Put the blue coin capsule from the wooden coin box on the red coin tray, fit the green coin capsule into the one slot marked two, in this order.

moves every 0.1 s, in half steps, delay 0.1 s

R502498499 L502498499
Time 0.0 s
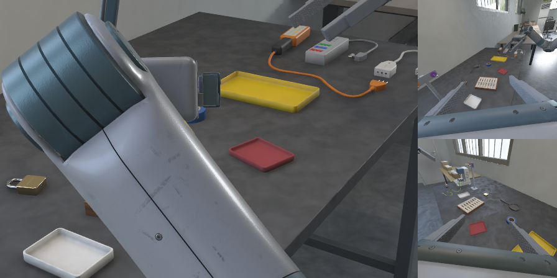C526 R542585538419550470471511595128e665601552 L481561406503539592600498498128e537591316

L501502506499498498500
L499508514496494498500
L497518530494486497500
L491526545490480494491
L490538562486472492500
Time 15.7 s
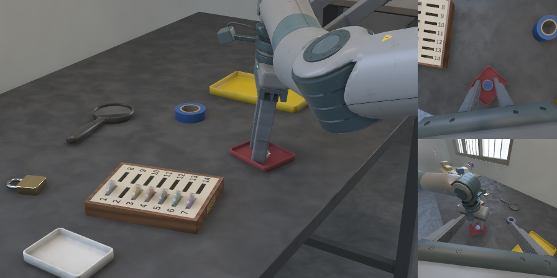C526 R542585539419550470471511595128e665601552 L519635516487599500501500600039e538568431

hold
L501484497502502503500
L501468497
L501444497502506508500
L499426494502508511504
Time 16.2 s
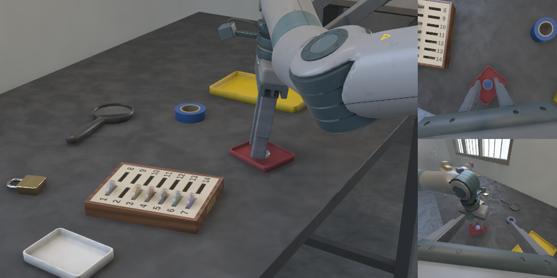C526 R542585539419550470471511595128e665601552 L519632516485599501502500600039e538567430

L485412474502512515500
L466410450504514519500e447476450
L444430421502516520500e436490419
L428456401503516521500
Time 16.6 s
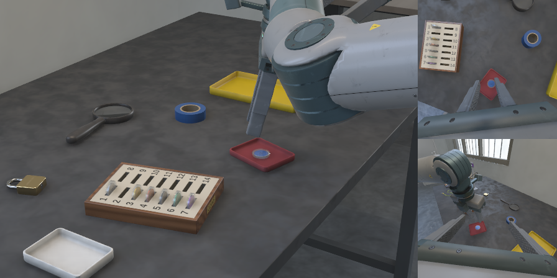C526 R542585539419550469471511595128e665601552 L516619512477597504509498600043e532563426

L420478387503516521500
L417490382503518521500
L416496380502518520500
L418498384502516520500
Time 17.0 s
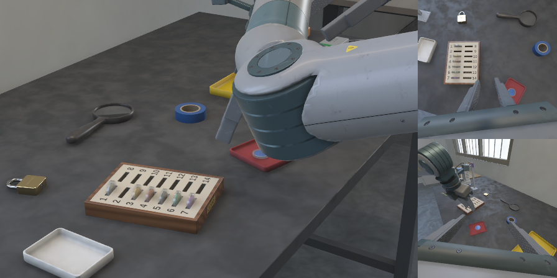C526 R542585539419550469471511595128e665601552 L503615494465593509519498598043e520564407

L425504393501514518500
L434508404501514518500
L448514424501512513500
L460520440502508511500
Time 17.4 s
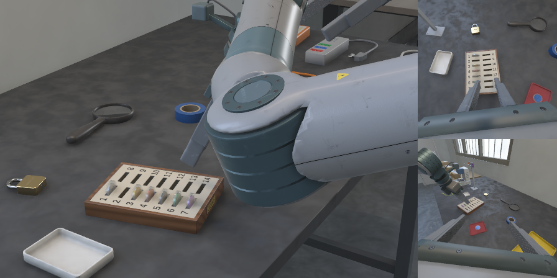C526 R542585539419550470471511595128e665601552 L491616478457589513527499596043e513565386

L473520458502506508500
L481518472501504506500
L489512481
L493508488499502503500
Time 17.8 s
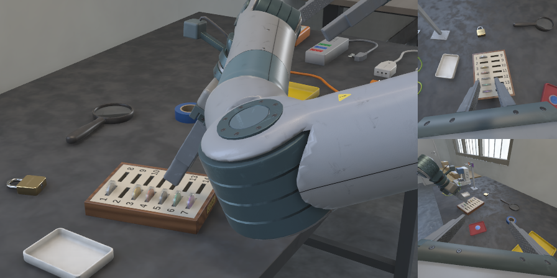C526 R542585539419550470471511595128e665601552 L486620471453587516531500595043e512566376

hold
hold
hold
hold
L499508498
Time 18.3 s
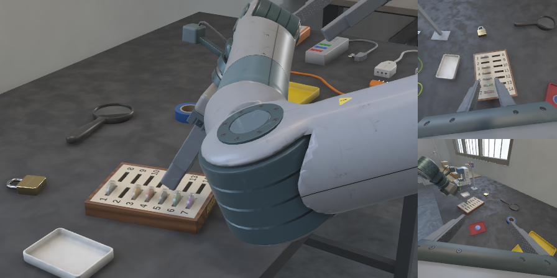C526 R542585539419550470471511595128e665601552 L485620470453587515531500595043e512567375

L496520498
L495532499
L493536500
L496534500
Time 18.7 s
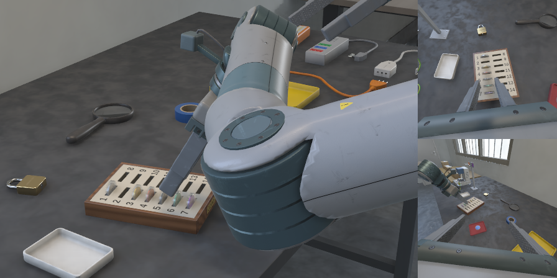C526 R542585539419550470471511595128e665601552 L484624470453587515531500595043e512568375

L496530500
L497520499
L499512498
L499506498
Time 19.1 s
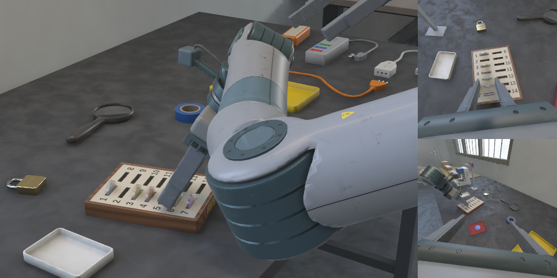C526 R542585539419550470471511595128e665601552 L483629471453587515531500595043e513571375

hold
hold
L501502497500500500475
hold
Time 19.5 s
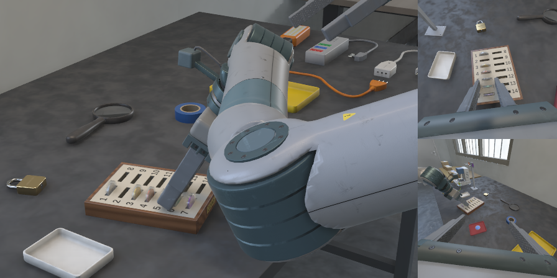C526 R542585539419550470471511595128e665601552 L483629471453587516531500595040e514571375

hold
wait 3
L501494497
L501484497
L501468497
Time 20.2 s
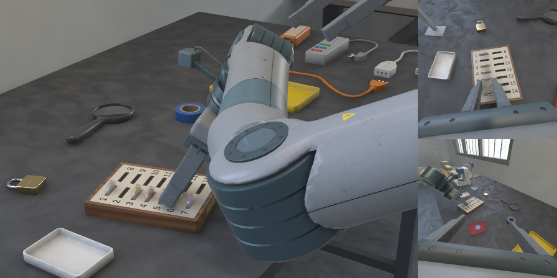C526 R542585539419550470471511595128e665601552 L483629471453587516531500595030e514571375

L501454497
L495442499
L485436502501500502500
L466444509503500510500
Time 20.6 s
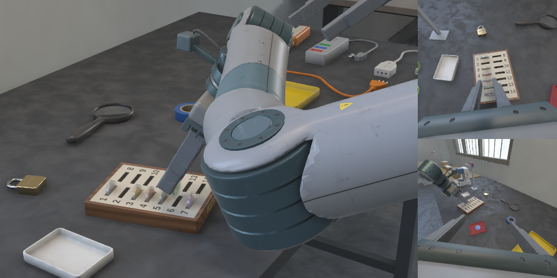C526 R542585539419550470471511595128e665601552 L483622471452587516531500595030e512568375

L446456515507500519500
L435474520509500527500
L430486523512500532500
L433494521511500531500
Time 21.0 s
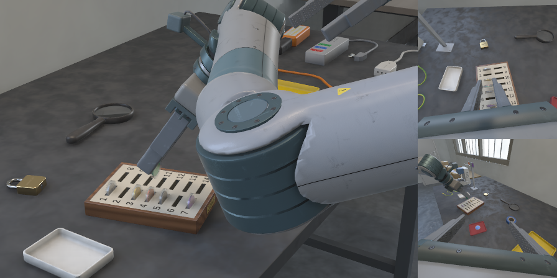C526 R542585539419550470471511595128e665601552 L474616473444581518531500595030e511565376

L440502517509500527500
L454510513507500519500
L467518510
L481520504
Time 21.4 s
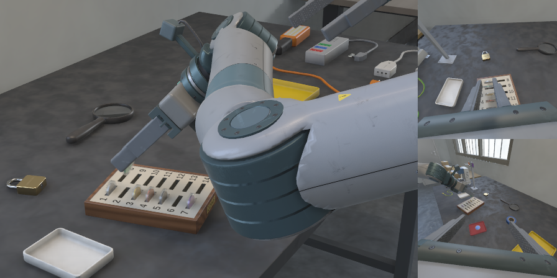C526 R542585539419550470471511595128e665601552 L465617477434572522531500595030e512567377

L491520501
L497514499
L501510497
hold
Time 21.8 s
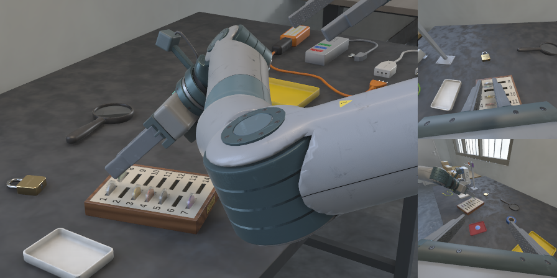C526 R542585539419550470471511595128e665601552 L463620477433571522531500595030e513569377

hold
hold
L501498497
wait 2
L501500497
L502504499
L502508499
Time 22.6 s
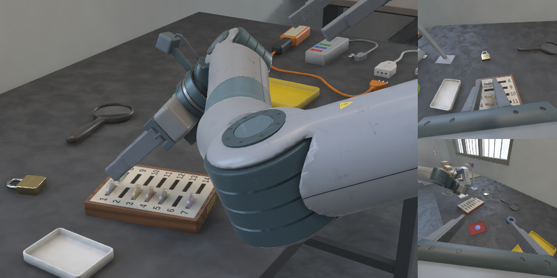C526 R542585539419550470471511595128e665601552 L463620477433571522531500595030e513569377

L502512499
L502512499
L503512498
L505510497e501500502
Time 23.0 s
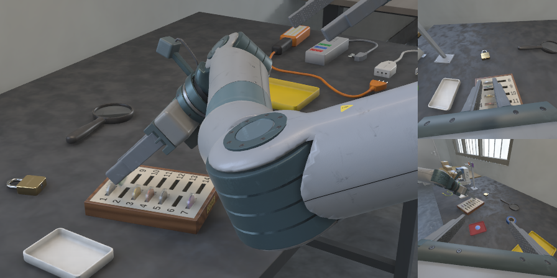C526 R542585539419550470471511595128e665601552 L463622477433571522531500595030e514570377

L504508495
L504506495
L506506494
L505506497499500494500
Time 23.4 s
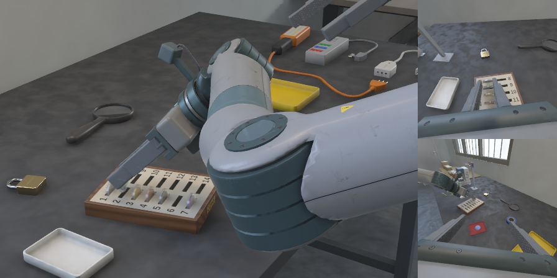C526 R542585539419550470471511595128e665601552 L463624477433571522531500595030e514570377

L501504497496500486500
L497504499493500476500
L495504499491500473500
L496504500490502471500
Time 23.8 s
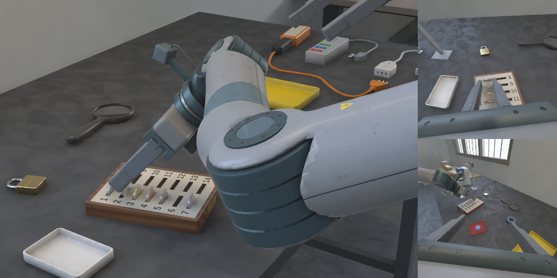C526 R542585539419550470471511595128e665601552 L464626477437575521531500595030e513569378

L496506500491502473500
L497506502493500476500
L499508498
L501510497
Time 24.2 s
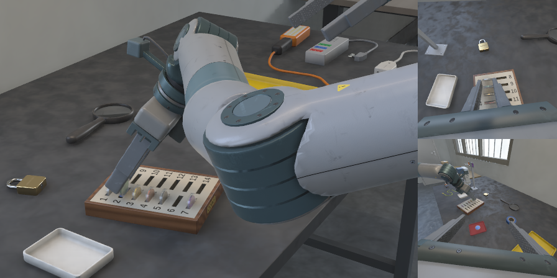C526 R542585539419550470471511595128e665601552 L463627478450585517532500595030e513566382

L501510497
L501510497
L502508499
L502506499
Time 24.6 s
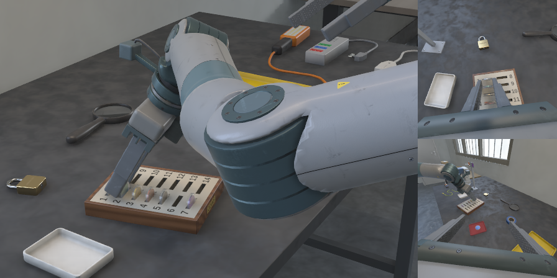C526 R542585539419550470471511595128e665601552 L462629477452587516531500595030e513566384

hold
hold
L501500497500500500512
L501498497
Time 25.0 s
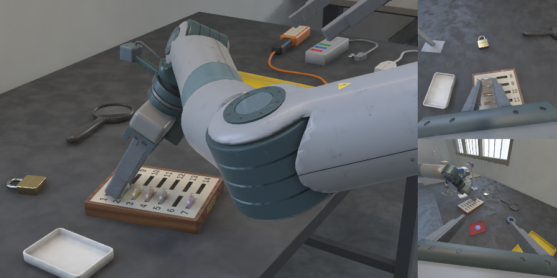C526 R542585539419550470471511595128e665601552 L462629478452586516531500595030e513567384

L502496496
L502490496
L507478496
L509464495
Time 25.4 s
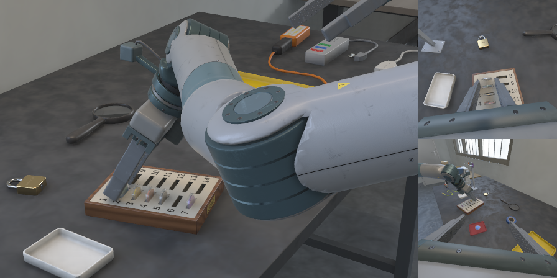C526 R542585539419550470471511595128e665601552 L463629478452587516531500595042e513566384

L516446488
L524428481
L535412465502500503500
L546404448502500508500
